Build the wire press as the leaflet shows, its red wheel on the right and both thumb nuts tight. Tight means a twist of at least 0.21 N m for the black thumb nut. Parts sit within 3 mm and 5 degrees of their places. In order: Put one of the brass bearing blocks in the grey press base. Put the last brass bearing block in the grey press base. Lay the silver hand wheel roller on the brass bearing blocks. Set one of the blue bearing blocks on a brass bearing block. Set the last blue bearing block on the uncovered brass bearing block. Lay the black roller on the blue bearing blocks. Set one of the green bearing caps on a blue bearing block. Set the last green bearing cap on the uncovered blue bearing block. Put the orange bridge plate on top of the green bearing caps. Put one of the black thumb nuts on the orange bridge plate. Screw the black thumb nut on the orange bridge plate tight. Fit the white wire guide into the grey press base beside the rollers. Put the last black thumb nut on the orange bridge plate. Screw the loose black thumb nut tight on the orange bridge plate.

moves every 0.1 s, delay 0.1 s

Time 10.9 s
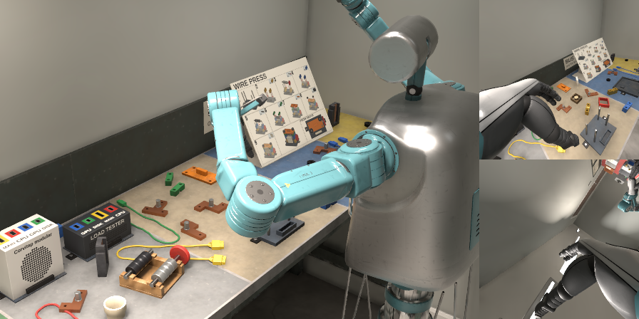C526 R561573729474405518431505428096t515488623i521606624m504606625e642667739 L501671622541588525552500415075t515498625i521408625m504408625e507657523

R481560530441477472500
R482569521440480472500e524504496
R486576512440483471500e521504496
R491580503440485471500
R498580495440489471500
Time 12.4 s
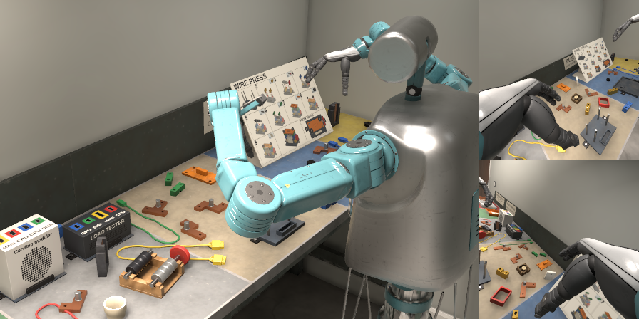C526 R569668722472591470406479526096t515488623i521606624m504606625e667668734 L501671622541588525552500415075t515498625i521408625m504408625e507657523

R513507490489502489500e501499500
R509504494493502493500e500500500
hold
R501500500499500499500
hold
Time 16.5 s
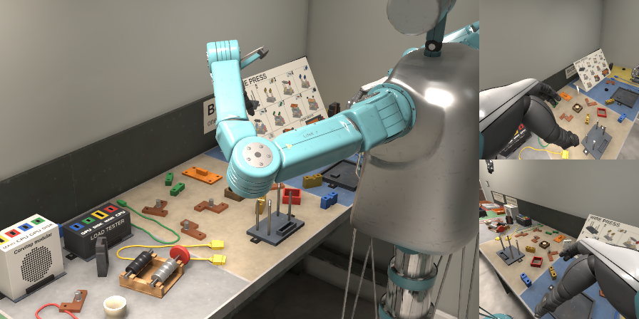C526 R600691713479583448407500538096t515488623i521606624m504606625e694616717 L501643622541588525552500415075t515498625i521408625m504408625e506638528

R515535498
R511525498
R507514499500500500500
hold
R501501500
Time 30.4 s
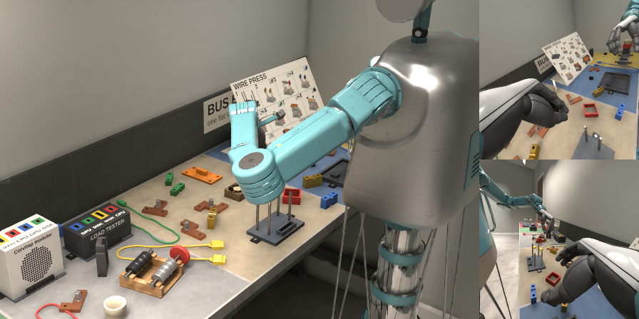C526 R583692712493577436404477484067t515506624i524587625m506588626e681650750 L518694660542590514532500405000t516456624i524447626m505449625e510659558

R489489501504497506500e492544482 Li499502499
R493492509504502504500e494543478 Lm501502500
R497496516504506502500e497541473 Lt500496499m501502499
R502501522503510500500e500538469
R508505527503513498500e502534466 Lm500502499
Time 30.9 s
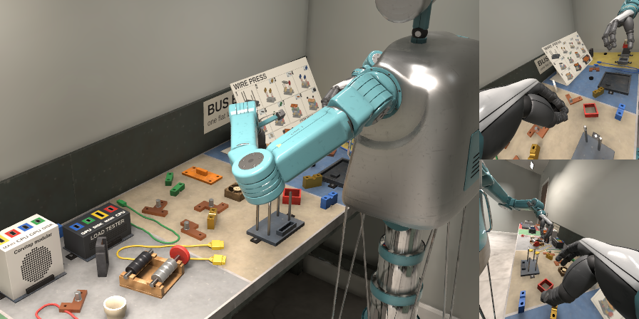C526 R579688716486580442406471483067t515506624i524587625m506588626e677672740 L518694660542590514532500405000t516456624i524447625m506449625e510659558

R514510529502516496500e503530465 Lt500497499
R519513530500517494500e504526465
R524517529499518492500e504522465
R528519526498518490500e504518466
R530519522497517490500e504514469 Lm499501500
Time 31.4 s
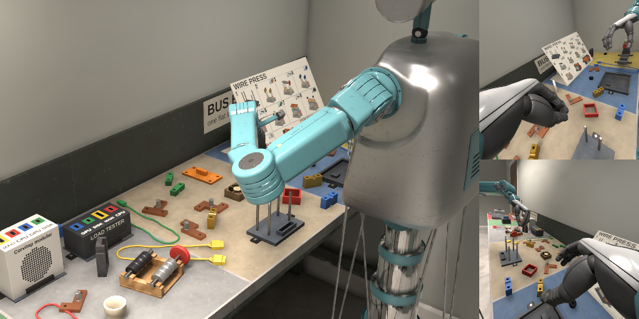C526 R589695731477582447403481512067t515506624i524587625m506588626e678687722 L518694660542590514532500405000t516456624i524447625m506449625e510659558

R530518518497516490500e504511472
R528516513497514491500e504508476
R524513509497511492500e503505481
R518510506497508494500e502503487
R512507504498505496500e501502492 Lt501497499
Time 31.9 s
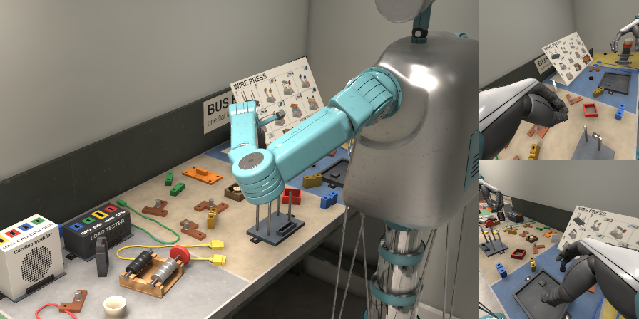C526 R603703739477582448407498537067t515506624i524587625m506588626e680693708 L518694660542590514532500405000t515456624i524447625m505449626e510659558

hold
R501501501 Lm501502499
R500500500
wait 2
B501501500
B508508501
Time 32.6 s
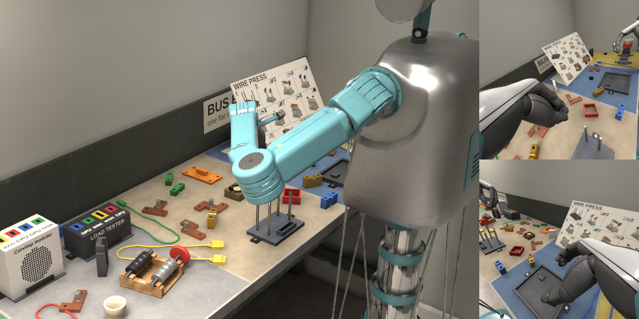C526 R605704739477582447408500540067t515506624i524587625m506588626e681693706 L518694660542590514532500405000t516457624i524447625m506449626e510659558

B518519501
B526527502
B527529502
B520522502
B509510501
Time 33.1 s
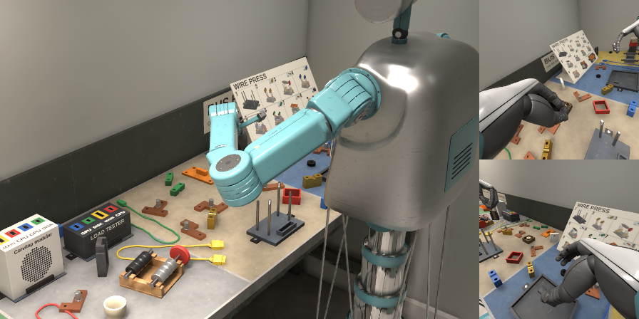C526 R590704737478582447408500539067t515506624i524587625m506588626e666693704 L504695657542590515532500405000t516457624i524447625m506449626e497659555

hold
hold
hold
hold
Lm499501499
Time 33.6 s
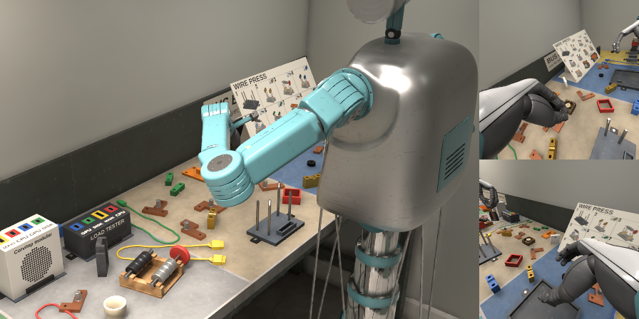C526 R588704737478582447408500539067t515506624i524587625m506588626e663693704 L501694657541590515532500405000t516457624i524447625m506449626e494659554

hold
hold
hold
L496503500500501500500t500498499i500501500
L493508500500503500500t500508501i501492502m501491502
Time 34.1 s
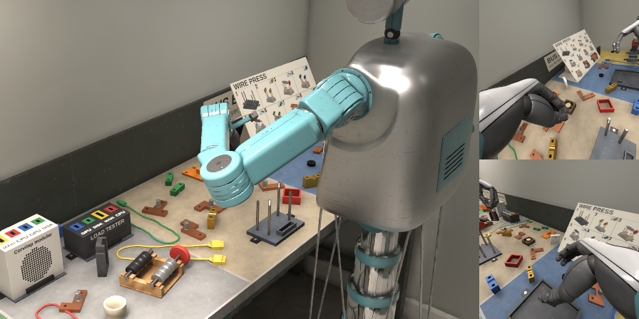C526 R587704737478582447408500539067t515506624i524587625m506588626e663693704 L501694657542590515532500405000t516456624i524447625m506449625e494659554

L486515501500506500500t500528502i502476502m501472502
L480523501500510500500t500537501i500464500m501461500
L473531500500513500500t500534499i500472499m500470499
L469537500500514500500t499520498i499482498m500483498
L468540501500515501500
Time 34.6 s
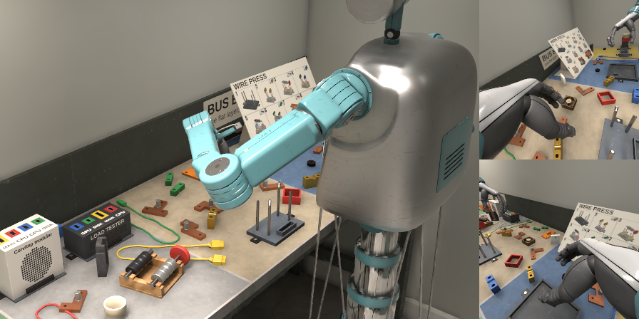C526 R587704737478582447408500539067t515506624i524587625m506588626e663693704 L493704657543590509519500402060t516490626i525415627m507414626e493663559

L469541501500516501500i499497499
L472539501499515501500
L476534500499513501500
L482526500500509501500
L488518500500506501500
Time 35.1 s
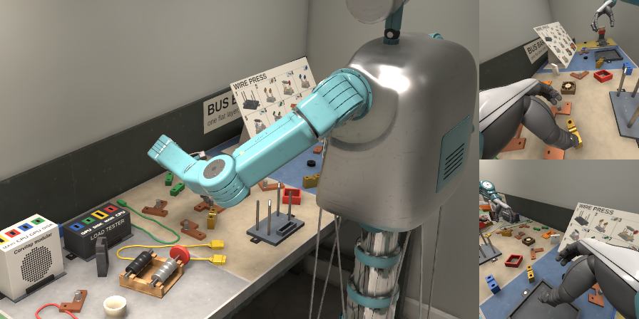C526 R587704737478582447408500539067t515506624i524587625m506588626e663693704 L478724657545589497493500400076t515499624i524408625m507408625e492671576

L494509499
hold
hold
L500500500
hold
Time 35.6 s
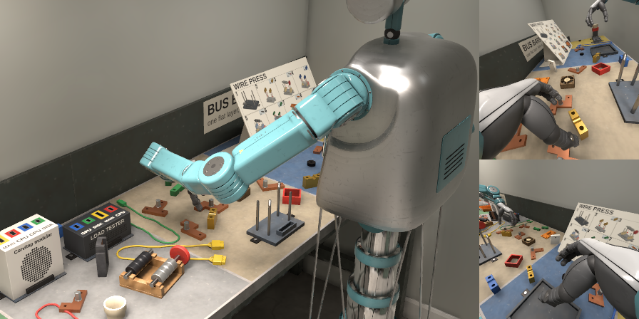C526 R587704737478582447408500539067t515506624i524587625m506588626e663693704 L475728657544590495488500401076t515499624i524408625m507408625e492672582

L501502500
L502506500
L505513500
L509520499
L512524499
L512525499
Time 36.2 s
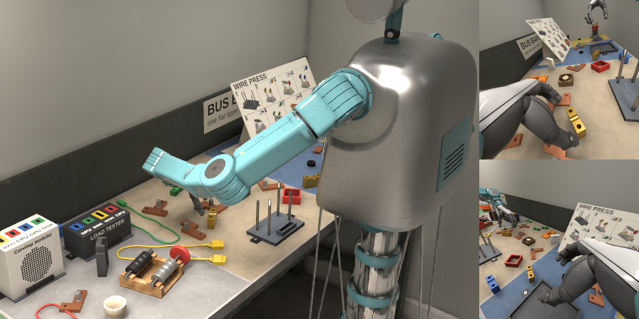C526 R587704737478582447408500539067t515506624i524587625m506588626e663693704 L477733656544590495488500401076t515499624i524408625m507408625e493674582

L510521499
L506514499
L504507499
hold
L500500500
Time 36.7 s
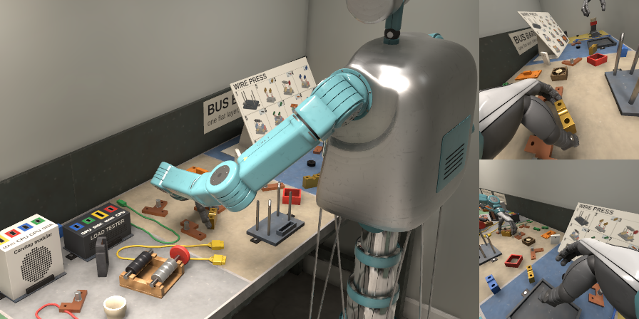C526 R587704737478582447408500539067t515506624i524587625m506588626e663693704 L481742656544590495488500401076t515499624i524408625m507408625e496678582

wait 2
Lt500496500i500503500m500503500
Lt500493500i500505500m500505500
Li500505500m500505500
Lt500494500i500505500m500505500
Lt500495500i500505500m500505500
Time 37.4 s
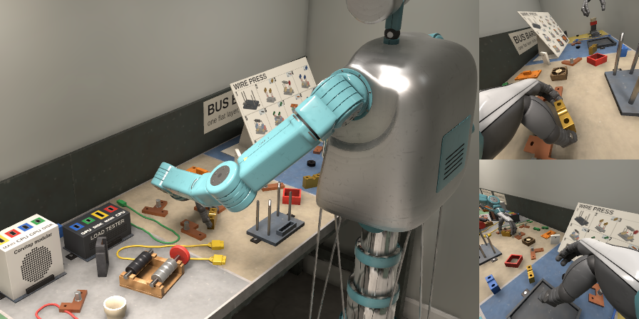C526 R587704737478582447408500539067t515506624i524587625m506588626e663693704 L481742656544590495488500401065t515493624i524413625m507412625e496678582

Lt500495500i500505500m500505500
Lt500495500i500505500m500505500
Lt500501500i500505500m500505500
Lt500495500i500502500m500502499
Lt501484499i500506500m500506499
Lt502473496i499510499m500510498
Lt502472495i499512498m500512497
Lt502472495i499515498m499514497
L500498501
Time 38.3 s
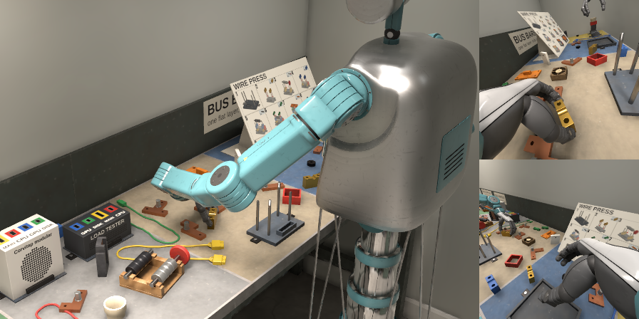C526 R587704737478582447408500539067t515506624i524587625m506588626e663693704 L481742656544590495488500401054t515487624i524418625m507418625e496678582

L500495500
L500488500
L500480500
L500474500
L500471500
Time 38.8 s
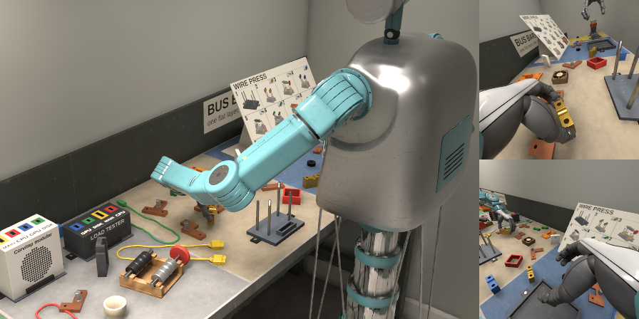C526 R587704737478582447408500539067t515506624i524587625m506588626e663693704 L481737656543590495488500401054t515488624i524419625m506419625e495677580

L499474500
L499481500e494491494
L500490500500500500500
hold
hold
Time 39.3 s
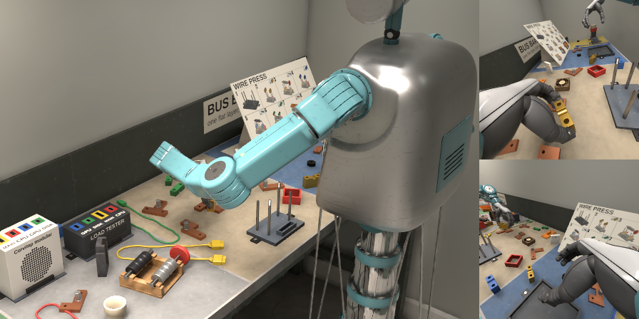C526 R587704737478582447408500539067t515506624i524587625m506588626e663694704 L481727656543590495488500401054t515488624i524419625m506419625e493673576

L500499500
hold
R499501499500499500500 L501497500500499500500
R496502498500498500500 L503493500500498500500
R492505496500494500500 L506486499500495500500
R486508494501491500500 L510478498500492500500
R481511492501487500500 L515470497500488500500
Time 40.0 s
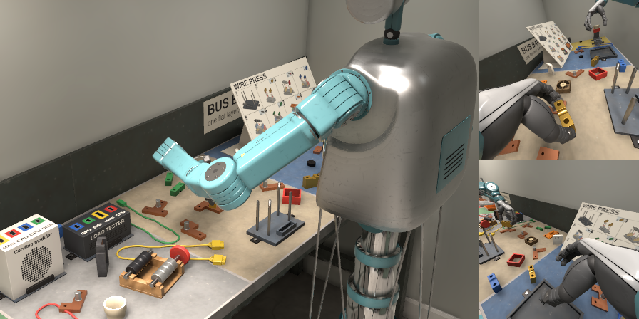C526 R585706735481582446406500534067t515506624i524587625m506588626e662694705 L483723656543590497493500400054t515488624i524419625m506419625e493672574

R476514490501484500500 L520462496500485499500
R474517488501482500500 L523457496500483499500
R474518488501482500500 L525456496501483499500
R474519488501482500500 L525459496501483499500
R475519489502482500500 L524463497500485499500
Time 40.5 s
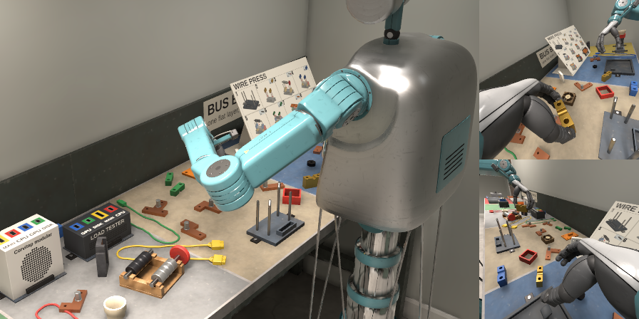C526 R573714730498583444400500505067t515506624i524587625m506588626e653695714 L494704654542590509521500402054t515488624i524419625m506419625e494663557

R475520489502482500500 L520470498500488499500
R476521489501482501500 L515479498500491499500
R477520489501483501500 L509488499500495499500
R479518490501484501500 L504494500
R483515492501487500500
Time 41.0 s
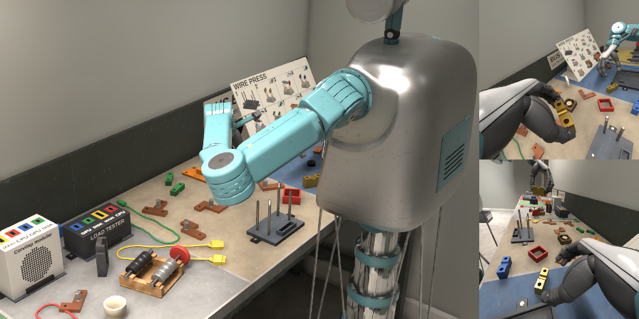C526 R561725724515584448404500472067t515506624i524587625m506588626e637695721 L502692653541590516537500407054t515488624i524419625m506419625e494656551

R488512494501491500500
R493507497501494500500
hold
R500500500
L500499500500499500500
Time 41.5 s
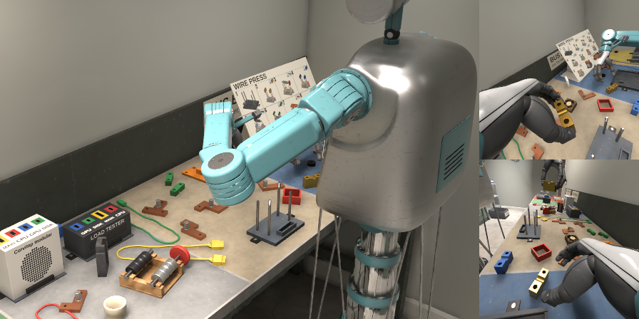C526 R557729723522585451408500460067t515506624i524587625m506588626e628695723 L502692653541590516537500407054t515488624i524419625m506419625e494656551

hold
hold
R501504498
R502508495500501501500
R504515490
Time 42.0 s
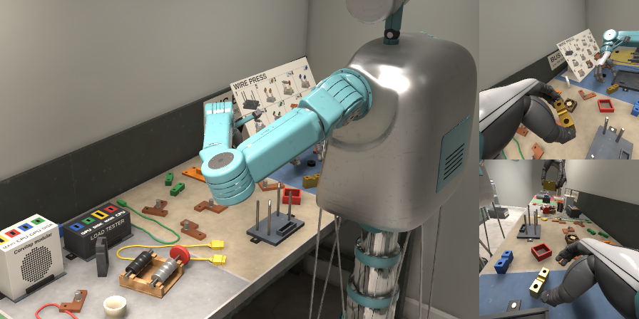C526 R557730722521585451408500461067t515506624i524587625m506588626e629695722 L502692653541590516537500407054t515488624i524419625m506419625e494655550

R505521487
R506524486e506507485
R506523487
R504516490
R503510494
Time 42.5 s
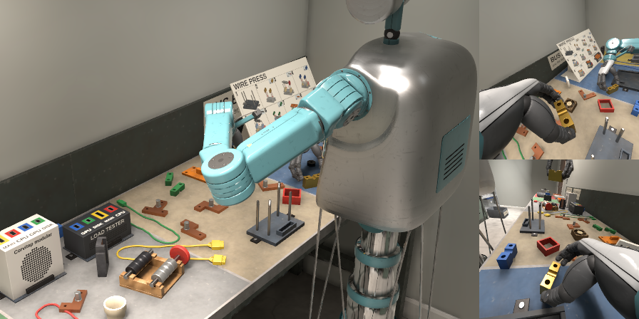C526 R560741716520585451408500461067t515506624i524587625m506588626e632698716 L502692653541590516537500407054t515488624i524419625m506419625e494655550

R501504498
R500502499
hold
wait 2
Rt500505500i500495500m500495500
hold
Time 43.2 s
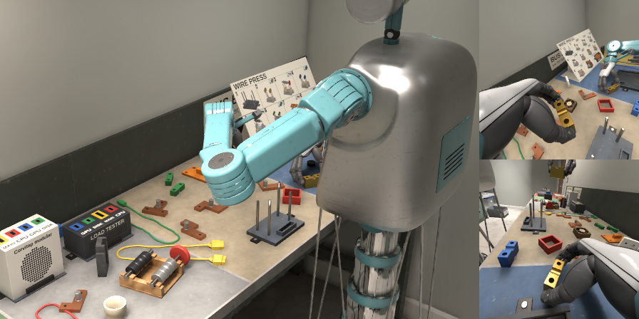C526 R560742715520585451408500461067t515506624i524587625m506588626e633698715 L502692653541590516537500407054t515488624i524419625m506419625e494655550

Ri500495500m500495500
Rt500499500i500495500m500495500
Rt500499500i500495500m500495500
Rt500504500i500498500m500498499
R501500500t501516499i499496500m500495499
Rt502527497i499491499m500491498
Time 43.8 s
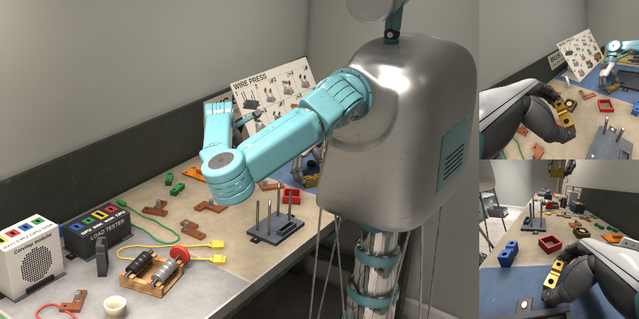C526 R560742715520585451408500461058t515508624i524580626m506580626e633698715 L502692653541590516537500407054t515488624i524419625m506419625e494655550

R500498500t502528495i499488498m500488497
R500496500t502528495i499486498m500486497
R500488500
R500478500i499485498 Lt504472494i498514498m500513497
R497467500500502500500
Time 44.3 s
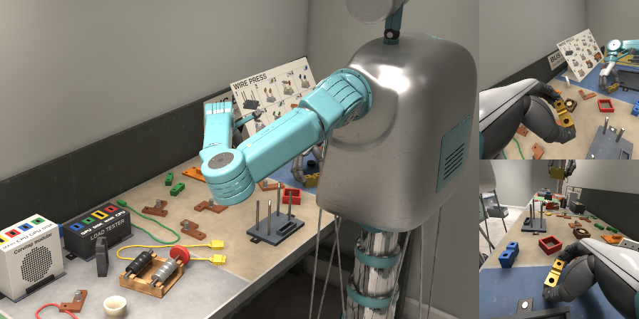C526 R560741715520585451408500461054t515512625i524581625m506581626e633698715 L502692653541590516537500407054t515488624i524419625m506419625e494655550

R494457499500505500500
R489452497500509500500
R483452495500514500500
R479456494499516500500e490502495
R478460494499516500500e487503494 Lt501473495
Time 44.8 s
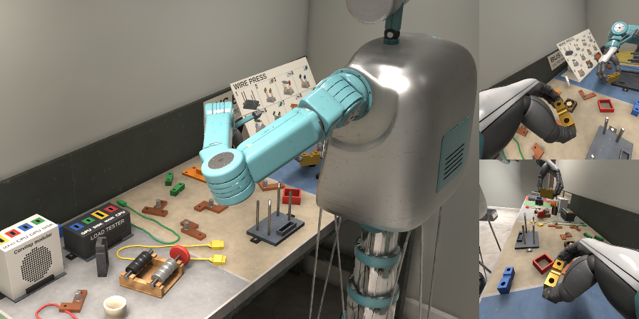C526 R556720713514585450404500473054t515512625i524581625m506581626e633697717 L502692653541590516537500407054t516488624i523418625m506419625e494655550

R481468495500514500500
R485477496500511500500
R491486498500507501500
R496493499
hold
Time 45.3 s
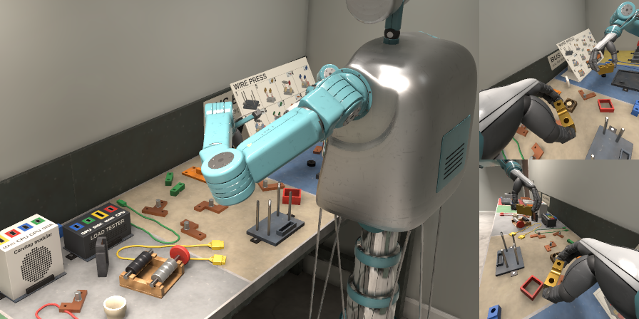C526 R546705711502585448400499495054t515512625i524581625m506581626e628698715 L502692653541590516537500407054t515488624i523418625m506419625e495655550

hold
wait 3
R501500500
hold
hold
hold
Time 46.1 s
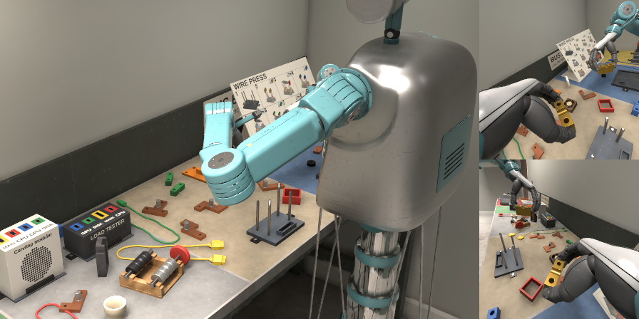C526 R546705711502585448400499495054t515512625i524581625m506581626e628698715 L502692653541590516537500407054t515488624i523418625m506419625e495655550

B497502500
B488507500
B476514499
R502498497500500500500 B464522499
Lt501472495m500513498 B455527498
B451530498
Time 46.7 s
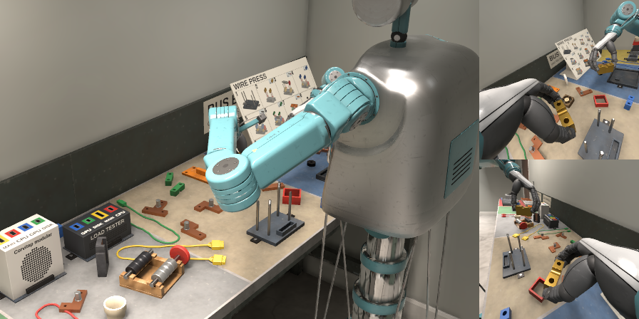C526 R550705701502585447400499496054t515512625i524581625m506581626e632698705 L506692644541590516537499407054t515488624i523418625m506418625e498655541

B450531498
B453529499
B460525499
B469519499
B481511499
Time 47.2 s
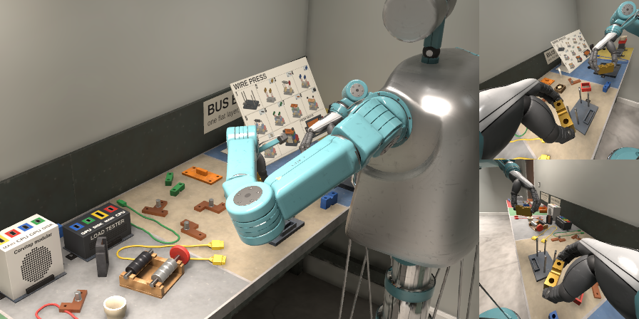C526 R561705672501585447400499496054t515512625i524581625m506581626e643698676 L516692615541590516537500407054t514488624i523419625m506418626e508655513

B493504499
hold
hold
hold
hold
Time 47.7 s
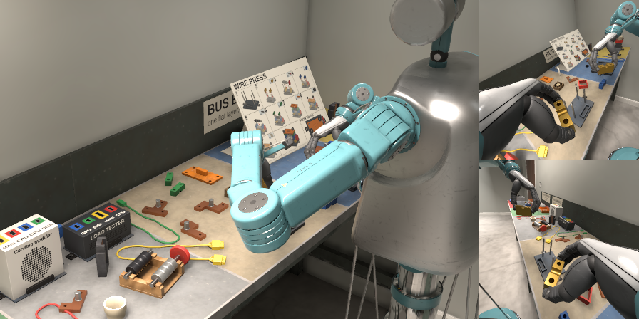C526 R563705668501585447400499497054t515512625i524581625m506581626e645698671 L518692611541590516536500407054t514488624i523419625m506418626e510655508

hold
hold
hold
R499499500500502500500
R496499499500504500500t504528495i499486498
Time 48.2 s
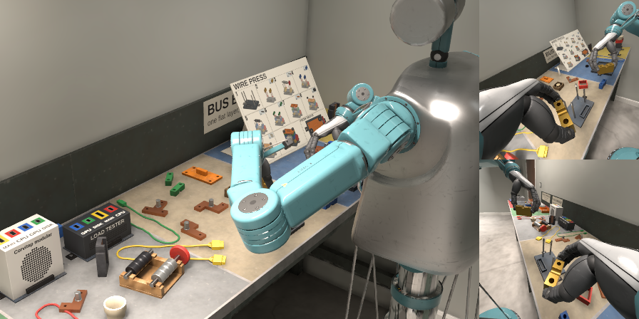C526 R563705668501585447400499497054t515512625i524581625m506581626e645698671 L518692611541590516536500407054t514488624i523419625m506418626e510655508

R492499499500508500500
R489499498500512500500
R486499497500516500500
R483500497500518500500
R482501497500519500500
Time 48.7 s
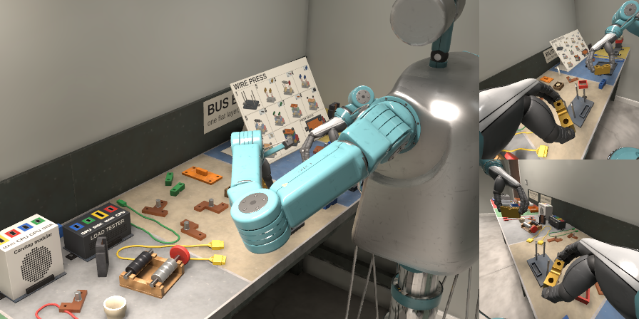C526 R558705667492585448401499513054t516511625i524581625m506580626e644700667 L518692610541590516536500407054t514488624i523419625m506418626e510655508

R482502497500520500500e497505484 Lt504472495m500514497
R483502497500520500500e500503489
R484503497500519500500e500502493
R484503497500518500500t501528495e499502495
R486503497500516500500e498501496
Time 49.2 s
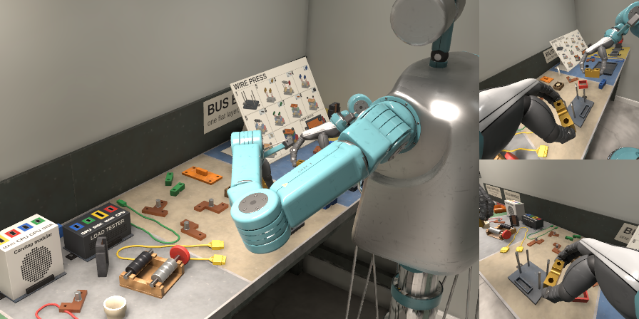C526 R549706666475585453412500547054t516511625i524581625m506580626e643702660 L518692610541590516536500407054t515488624i523419625m507418626e510655508

R489501497500512501500e498500497
R493501498500508501500e499500499
R497500499500504500500
R499500500
hold
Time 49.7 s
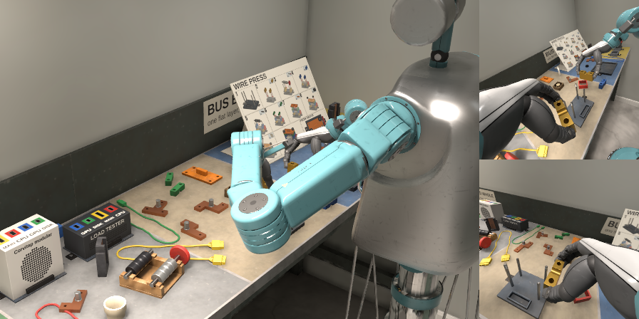C526 R543708665467585459422500563054t515511625i524581625m506581626e642702659 L518692610541590516536500407054t515488624i523419625m507418626e510655508

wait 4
R500499501
hold
hold
hold
R498499499e499499503
R495499498e498498507
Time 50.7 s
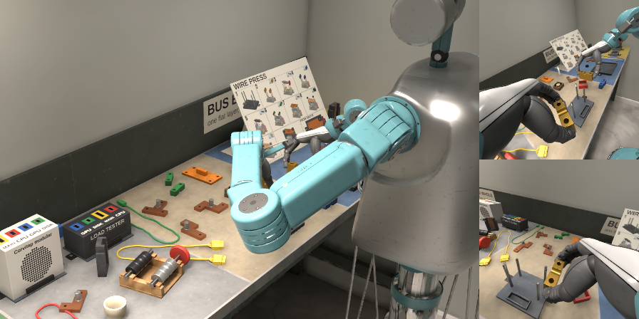C526 R543708665467585459422500563054t515511625i524581625m506581626e642702659 L518692610541590516536500407054t515488624i523419625m507418626e510655508

R491500496e495497510
R488500493e492498508
R485500492e489497508
R485501492e489496509
R488503494501499500500e492497506
